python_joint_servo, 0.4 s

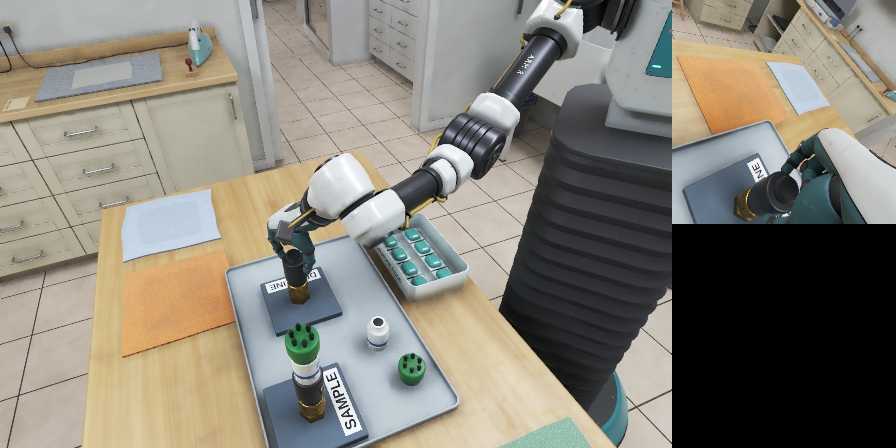R joints 47 16 52 -26 -96 82, 548 -488 124, 0 0 -100, -13 -99 1, 30, tips 15 16 125, 15 77 125, 6 45 62, -11 42 56, -22 42 51. Torso joints 429. Base. Camera 970 -123 656, -65 -42 -64, -51 86 -5
arm.servo_j([0.812, 0.281, 0.910, -0.461, -1.674, 1.434])
arm.gripper.move(0.030)
arm.move_thumb(0.015, 0.016, 0.125)
arm.move_index(0.015, 0.077, 0.125)
arm.move_middle(0.006, 0.045, 0.062)
arm.move_ring(-0.011, 0.042, 0.056)
arm.move_little(-0.022, 0.042, 0.051)
torso.move(0.429)
base.move(0.000, 0.000, 0.000)

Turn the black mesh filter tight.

arm.servo_j([0.537, 0.440, 1.366, -0.040, -1.432, 0.715])
arm.move_middle(0.006, 0.044, 0.072)
arm.move_ring(-0.010, 0.041, 0.064)
arm.move_little(-0.021, 0.040, 0.057)
